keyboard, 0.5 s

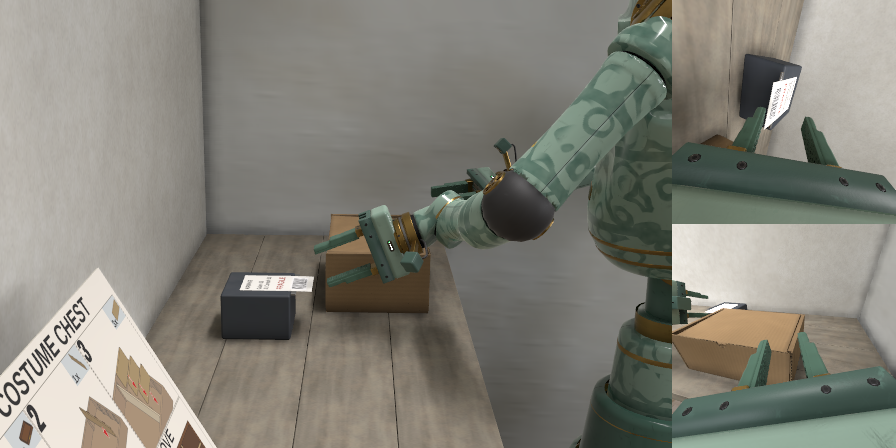R 206 421 1795, -97 9 -23, -25 -21 94, 36. L -10 456 1461, -93 37 2, -37 -93 0, 48. Base. Camera 1345, 0 26 97, 100 0 0

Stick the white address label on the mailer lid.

L> a28 f17 w1
